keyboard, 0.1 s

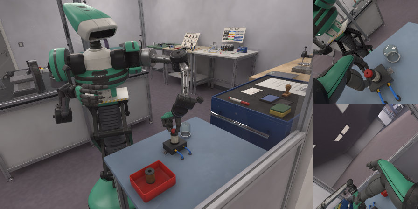R -244 259 751, 100 4 4, 4 -8 -100, 96, tips 15 -12 123, 21 106 124, 4 106 125, -13 107 122, -28 104 102. L 45 506 798, -1 100 0, 54 1 -84, 27, tips 15 -27 124, 24 -71 126, 6 -66 125, -10 -43 56, -22 -42 51. Base. Camera 611, -3 41 91, 100 7 0

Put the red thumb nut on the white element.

L> d1 q12 z12 thumb 0 1 0 middle 0 -1 0 ring 0 1 3 little 0 2 3
